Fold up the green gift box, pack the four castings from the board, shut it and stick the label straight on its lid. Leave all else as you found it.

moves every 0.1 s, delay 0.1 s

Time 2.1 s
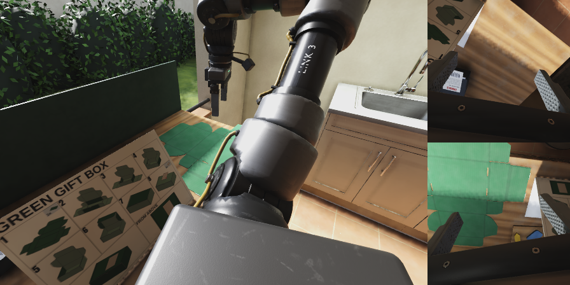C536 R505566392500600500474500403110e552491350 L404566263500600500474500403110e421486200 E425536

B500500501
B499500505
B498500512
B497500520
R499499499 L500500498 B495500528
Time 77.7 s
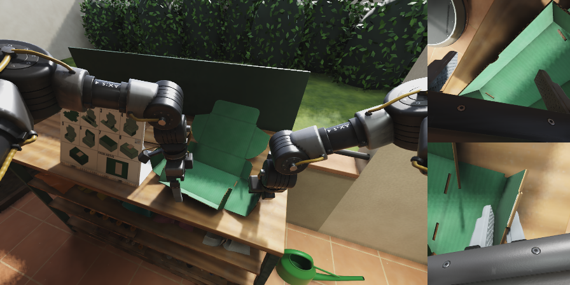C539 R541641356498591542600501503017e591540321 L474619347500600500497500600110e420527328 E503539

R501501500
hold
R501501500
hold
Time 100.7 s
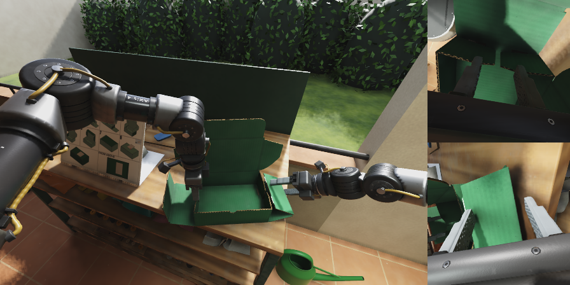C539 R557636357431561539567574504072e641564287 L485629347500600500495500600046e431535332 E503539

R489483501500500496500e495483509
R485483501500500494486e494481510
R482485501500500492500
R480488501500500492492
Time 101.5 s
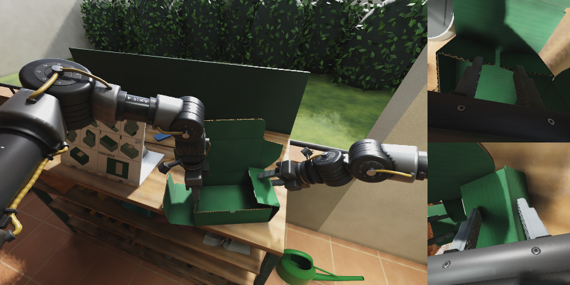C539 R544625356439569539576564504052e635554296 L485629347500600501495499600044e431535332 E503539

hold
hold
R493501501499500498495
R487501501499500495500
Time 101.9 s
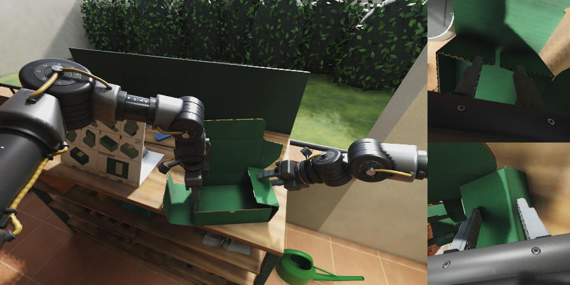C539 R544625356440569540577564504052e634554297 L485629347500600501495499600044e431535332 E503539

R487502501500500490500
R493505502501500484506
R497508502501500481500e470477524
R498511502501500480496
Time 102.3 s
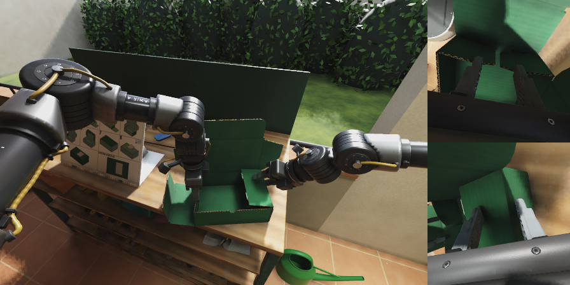C539 R540626356452578540586550505047e627550303 L485629347500600501495499600044e431535332 E503539

R499514502501500480500
R500517501501500480489
R501519501500500480500
R501521502500500481494
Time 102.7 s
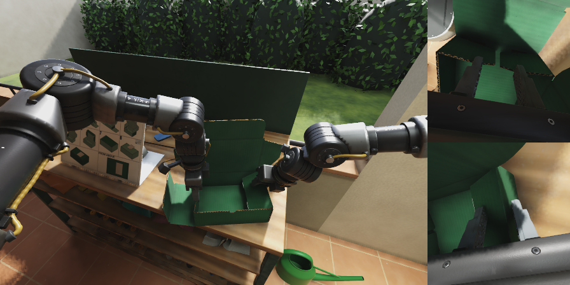C539 R540631356476588542597524505036e613543313 L485629347500600501495499600044e431535332 E503539

R502521503500500482500
R501521502501500485496
R505519502500500491500
R508518502
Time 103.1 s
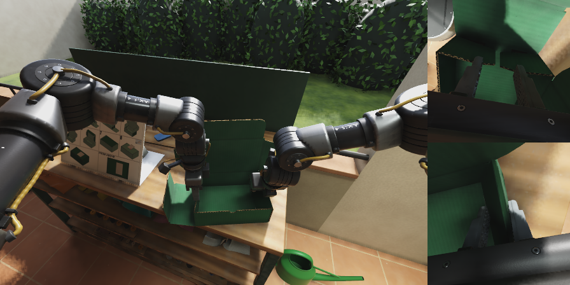C539 R541638357497590543600501505028e596541321 L486629347501600501495499600044e431535332 E503539

R509514502
R507509502500501500473
R504505502500500499500e499499500
hold
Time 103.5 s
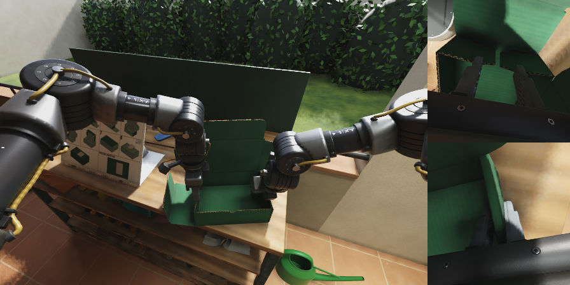C539 R543641356498590543600500505011e596544321 L486629347501600501495499600044e431535332 E503539

hold
hold
hold
hold
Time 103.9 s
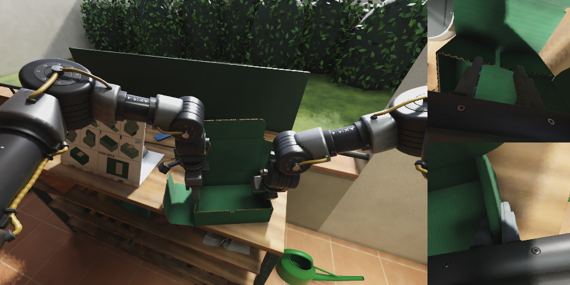C539 R543641357498590542600500505008e595543321 L486629347501600501495499600044e431535332 E503539

hold
hold
hold
R499503501500500501514
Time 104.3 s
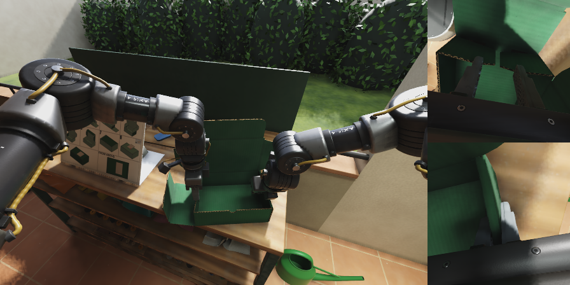C539 R543641357498590543600499505008e595543321 L486629347500600501495499600044e431535332 E503539

R499503501500500501508
hold
R500503502500500500500
hold
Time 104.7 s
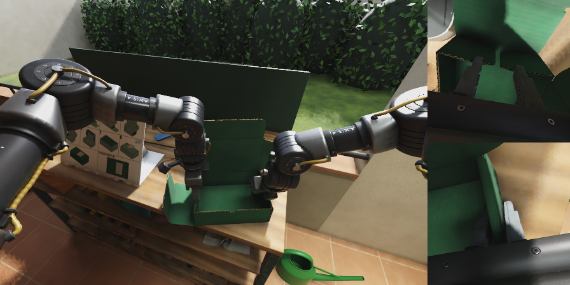C539 R543641356497591542600500506016e595543321 L486629347500600501495499600044e431535332 E503539

hold
R502503502500500498500
R506505502500501491500
R509507502501501486500
R507511502501500489500
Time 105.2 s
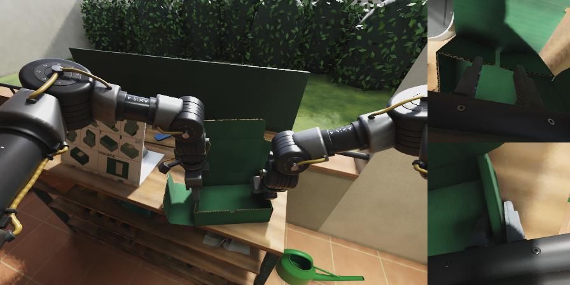C539 R544641356501591542600496506017e592542322 L485629347500600501495499600044e431535332 E503539

R505515502
R505520502
R505522503
R505521503
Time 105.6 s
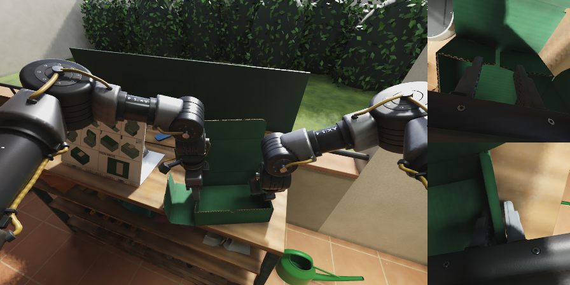C538 R545643357508591542599488507017e588543324 L486629347501600501495499600044e432535333 E503539

L499507500499501501525
L497493499500503501500
L494479498503506500500e490477494
L492474498507510499500e484475493
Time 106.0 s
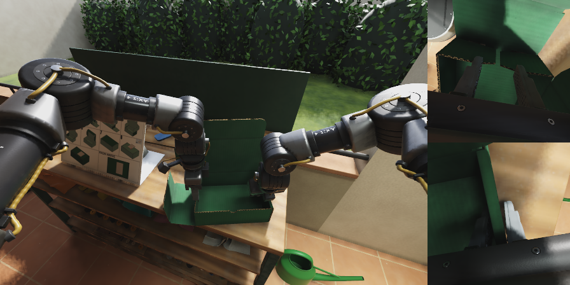C539 R545644356509592539599488506017e587543324 L485628347500600501496499600050e431534332 E503539

L490479499509514499500e479479493
L488486499509516498500e477486493
L487487499509516498500e475487492
L487487499510516498500e475487491
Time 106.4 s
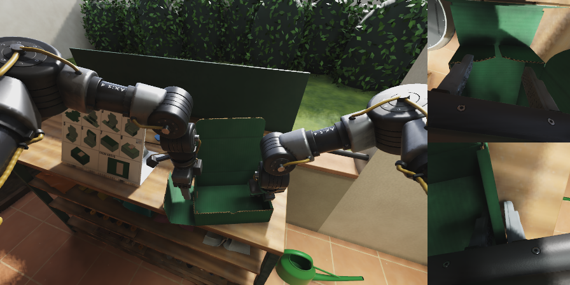C538 R545644356509592538599488506017e587544324 L481618345504599513514487598069e423526329 E503539

L487487499510516499500
L486489500510516499500
L486492501510516498500
L485496503510516498500
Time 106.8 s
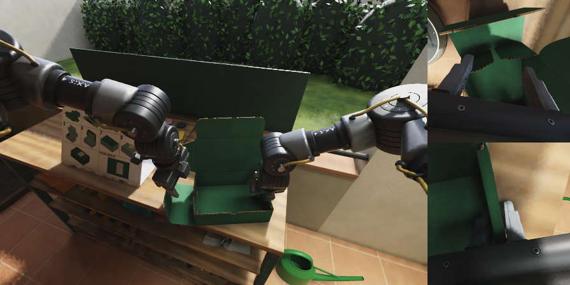C538 R545644356509592538599487506017e587544324 L474613343511596526536472589069e412521326 E503539

L483498504509516498500
L482501505509516499500
L482503506510516498500
L482504507510516498500
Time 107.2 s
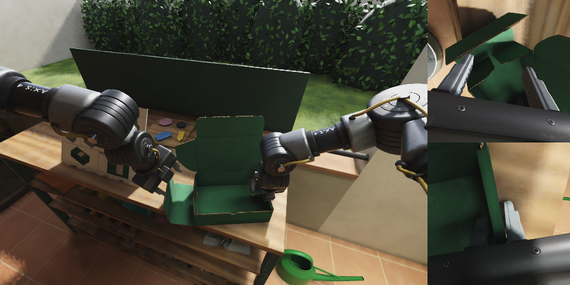C538 R545644356509592538599487506017e587544324 L467611344521591536554459573069e397524321 E503539

L482504507510516498500
L483505507510516498500
L484507507510516498500
L486508509510516498500
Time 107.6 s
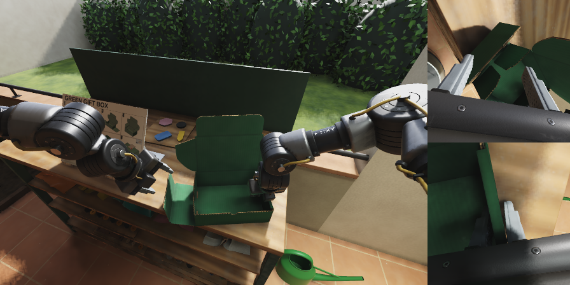C538 R545644356509592538599487506017e587543324 L459612345533584543567447552069e379533313 E503539

L488510511510516498500
L489512512510516498500e471526473
L490514513510516498500
L491515513510516498500
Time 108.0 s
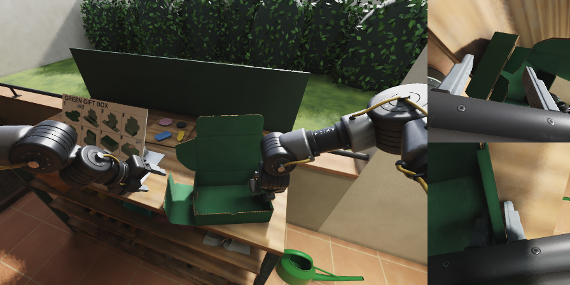C538 R545644356509592538599487506017e588543324 L454615348545577546575439527069e364545302 E503539

L492513512510515498500
L495508508506509499500
hold
L502502503
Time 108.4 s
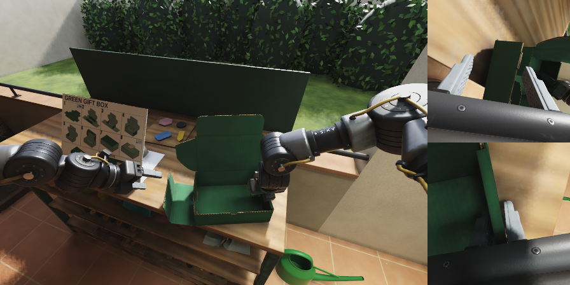C538 R545644356509592538599487506017e588543324 L450620352556569545576436504069e358553294 E503539

L502502503500500500500
hold
hold
L503513503500500496500
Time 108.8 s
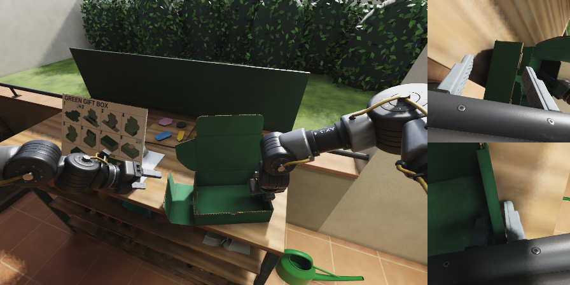C538 R545644356509592538599487506017e587543324 L449620352556569546576436504069e358553294 E503539

L505530504500500489500
L505539504500500488500
L504538504500500493500
L513527503500500497500
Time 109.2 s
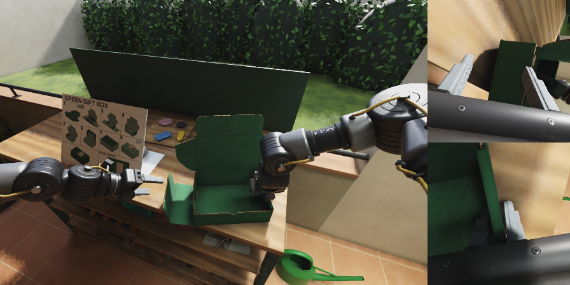C538 R545644356509592538599487506017e587543324 L451629352563562546569427504069e357562292 E503539

L526514503e513510517
L533505504e519507523
L534503505e520505524
L532503505e519504522
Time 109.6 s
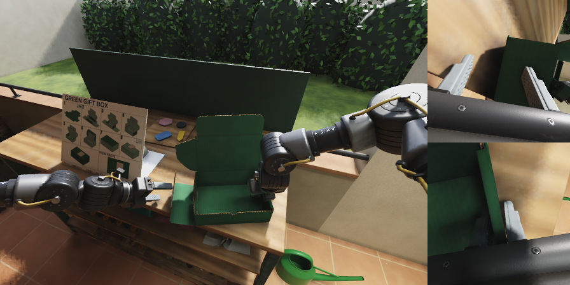C538 R545644356509592538599487506017e587543324 L459636353565560546567425504069e362567298 E503539

L530502504
L524498504500500501500
L516494503500500502497
L514490503499501504500
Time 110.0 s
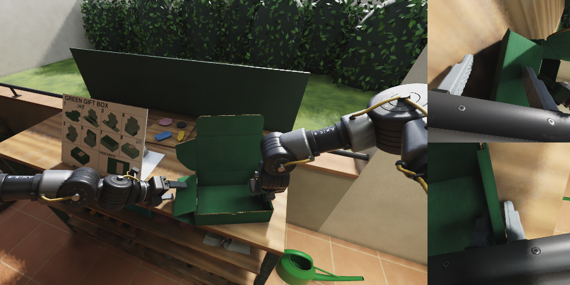C538 R545644356509592538599487506017e588544324 L470635354565560547567425504069e369568306 E503539

L514486504499500505490
L516485504499500506500
L518487504499500508492
L521489504499500508500
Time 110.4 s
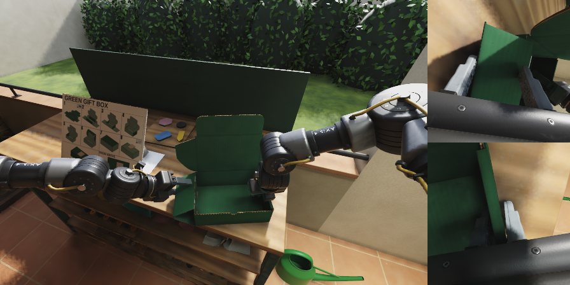C538 R545644356509592538599487506017e587543324 L475630354561564546571430504060e374563311 E503539

L524491504499500506500
L519495504
hold
L503501503500500500500
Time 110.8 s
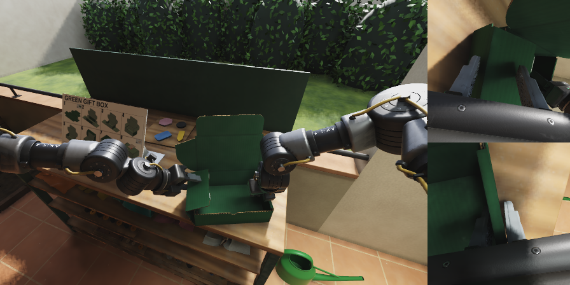C538 R545644356509592538599488506017e587543324 L483625354556569545576436504052e384557319 E503539

L502501503
hold
L503501503500500500495
L508501503499500502500e510492508
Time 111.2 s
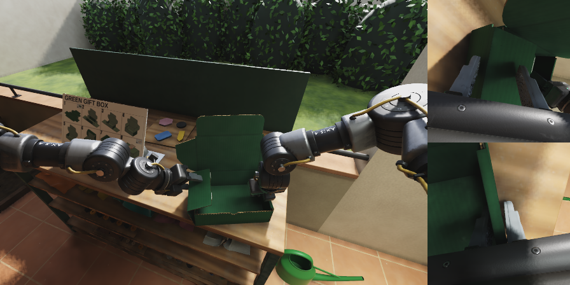C538 R545644356509592538599487506017e588543324 L484625354556569546576436504052e385556320 E503539

L513502503499500505500
L512504503499500511500
L508507503498500517500
L505509503498500519500
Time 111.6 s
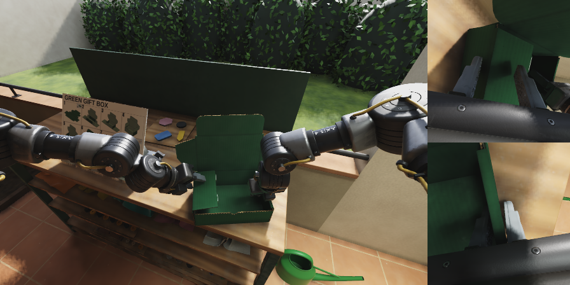C538 R545644356509592538599487506017e588543324 L487625354550573545581442504047e393551324 E503539

L503512504499500520496
L501515503499500520500
L501519503498500520493
L499521503498500520500e554489508
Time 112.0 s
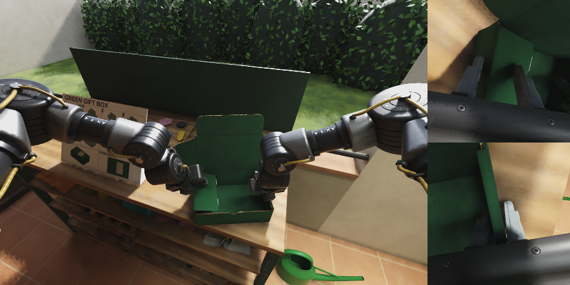C538 R545644356509592538599487506017e588543324 L488629354529585544594466504043e413542331 E503539

L500522503498500519492e554496506
L498520503499499518494
L499521502499499515500
L496520503499500509500
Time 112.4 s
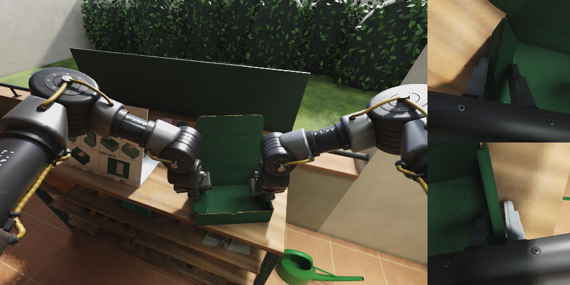C538 R545644356509592538599487506017e587544324 L487636354505590543600492505029e434540333 E503539

L492519502499500504497
L492513502
L494508502499500501469
hold
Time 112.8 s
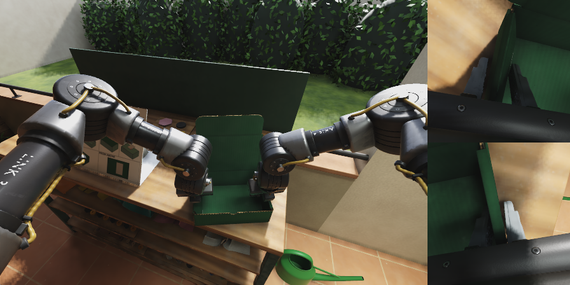C538 R545644356509592538599487506017e587544324 L485641354499590543600499505028e438543334 E503539

hold
L501504503
hold
hold
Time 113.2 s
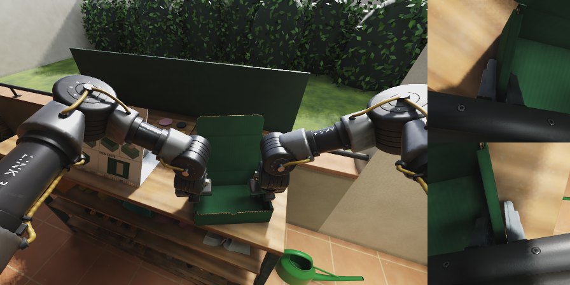C538 R545644356509592538599487506017e587544324 L484641354498590543600500505008e438543334 E503539

hold
L501504503500500500514
L501504503500500500508
hold
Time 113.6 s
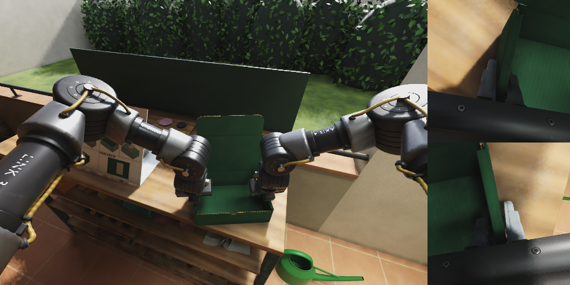C538 R545644356509592538599487506017e587544324 L484641354498590543600500505009e438543334 E503539

hold
L498504503499499504500
L494505503499499511500
L492508503499500514500
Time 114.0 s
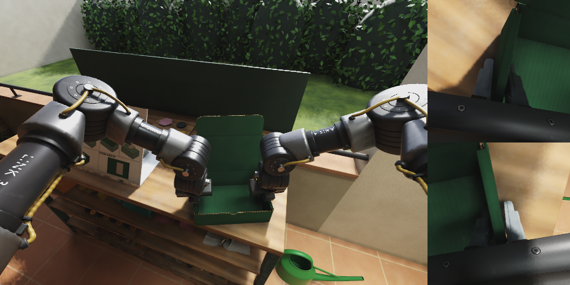C538 R545644356509592538599487506017e587544324 L484641354497591542600501505016e439543334 E503539

L493512503
L495517503500499504500
L495521503
L495522503
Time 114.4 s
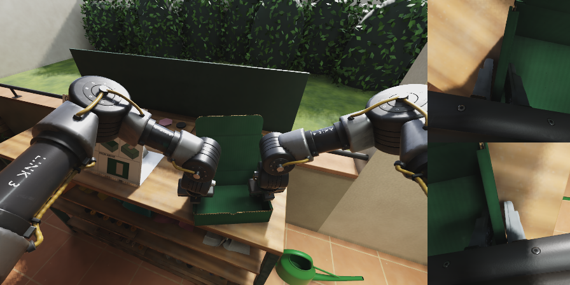C538 R545644357509592538599487506017e586544325 L483643354488590541599512504017e444544334 E503539

L495520504
hold
hold
hold
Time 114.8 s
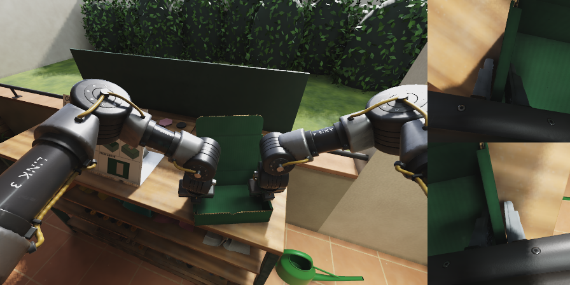C538 R545644357509592538599487506017e587544325 L483644354487592538599512504017e444545334 E503539

L495517506505499503497
R505513506506500499513 L495513506506499503513
R506506507 L495507506
R504497507506500502515 L497497506506499499515
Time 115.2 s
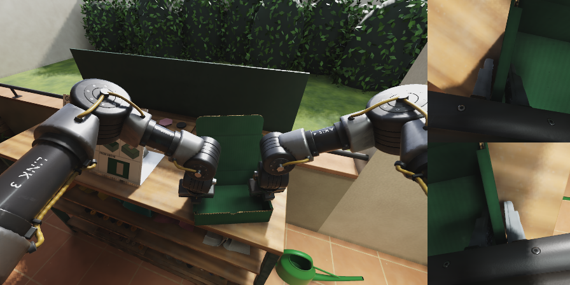C538 R545644357509592538599488506017e587544325 L483644354487592537599512504017e444545334 E503539

R499485507506500510500 L503485506506500491500
R495481504504500513500 L506481505505500488500
R496486500503500509500 L504486501504500492500e485489499
R498495499
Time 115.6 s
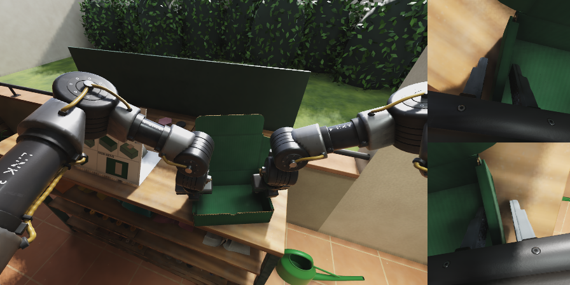C539 R544639356500591541600497505032e594541320 L484639353495591540600503506032e437541331 E503539

hold
hold
hold
hold
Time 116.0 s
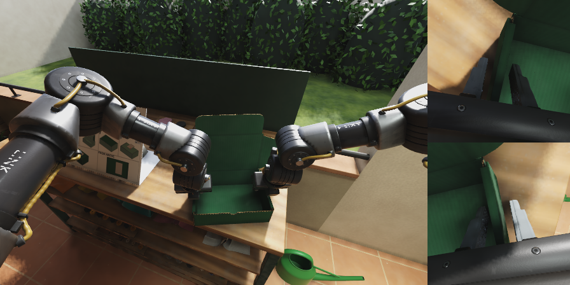C539 R544637357498591542600500505032e596540320 L484637353498591542600500505032e437539332 E503539

R500501498 L500501498
hold
hold
hold
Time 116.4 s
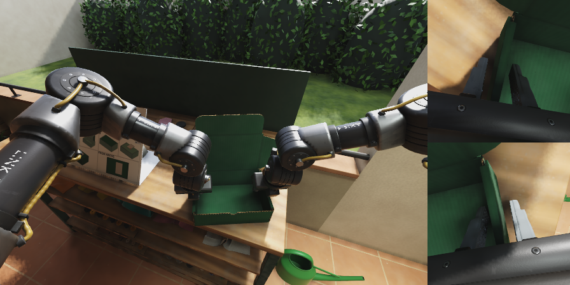C539 R544637356497591542600500505032e597541320 L484637353498591542600500505032e437539332 E503539

R500501500500500500468 L500501499500500500468
hold
hold
hold
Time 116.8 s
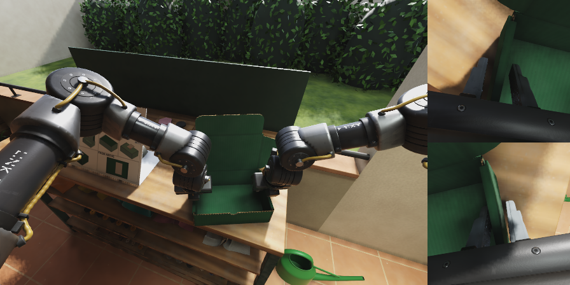C539 R544638356497591542600500505015e597541320 L484638353498591542600500505028e437539332 E503539

hold
hold
R500500500500502500500e496496501 L500500504500502500500
R501498499500505500500 L500498510500505500500
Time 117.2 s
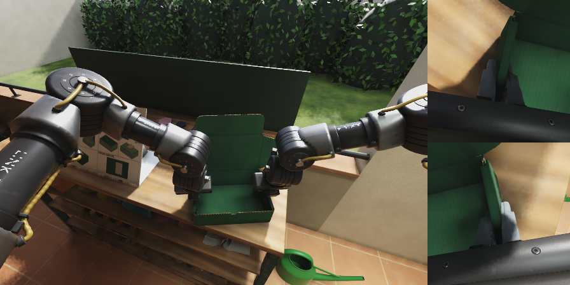C539 R544638356498591542600500505009e597541320 L484638353498591542600500505009e437539332 E503539

R502497497500509500500 L502498517500509500500
R504498493500514500500 L505498523500514500500
R506499490500517500500 L509499526500517500500
R506499489500518499500 L512499529500518500500
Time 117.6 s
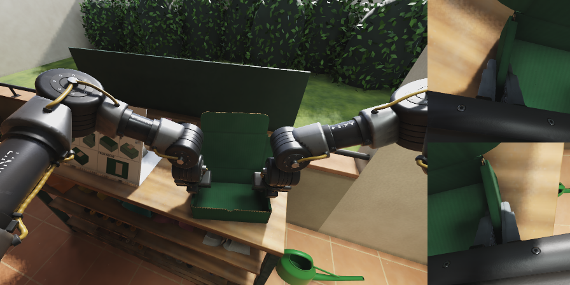C539 R545637354504591542599501489009e593539321 L486637361505591542599500488009e433540332 E503539

R504499489500519499500 L514500529500518500500
R503500489500519500500 L515500528500519500500
R501500488500519500500 L516500527500519500500
R500500488500519499500e472492504 L517500526500519500500
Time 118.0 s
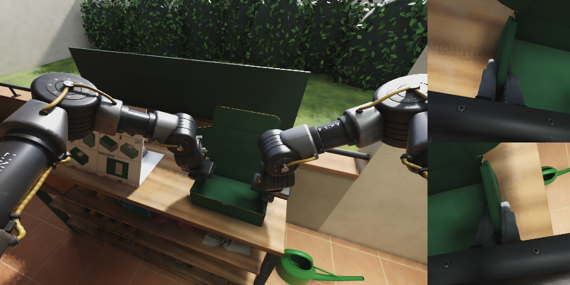C539 R547637350516591539592500461009e586539322 L492637373516591539592500461009e429541332 E503539

R498500489500518499500e469487503 L518500524500518500500
R497499490501518499500e473490502 L518500523500518500500
R496500491501516500500e479497502 L518500520500516500500
R497500493500515500500e478493500 L517500517500514500500
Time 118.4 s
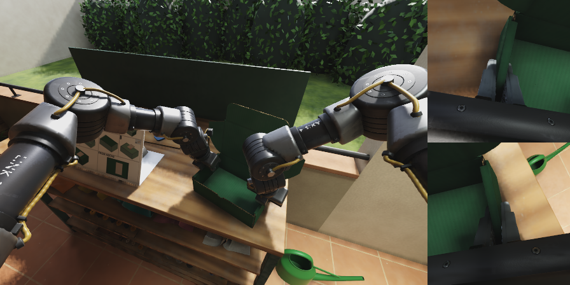C539 R547637345526591533578500438009e576536324 L499637383526591533578500438009e433543333 E503539

R497501495500512499500e479493500 L515501514501511500500
R497502496500508499500e485498500 L510503509501508500500
R497502497500504500523 L505502505500505500523
hold
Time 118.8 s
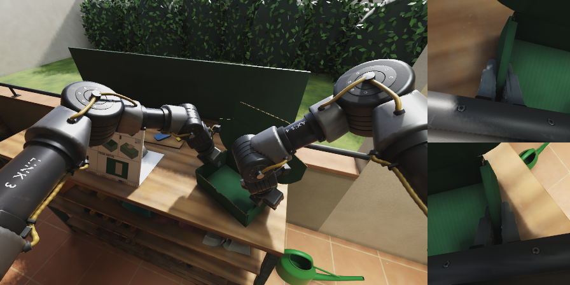C539 R545638344531591528567500426009e568534324 L504638388531591529567500426009e439546333 E503539

R500501499500500500500
L501501500
hold
hold
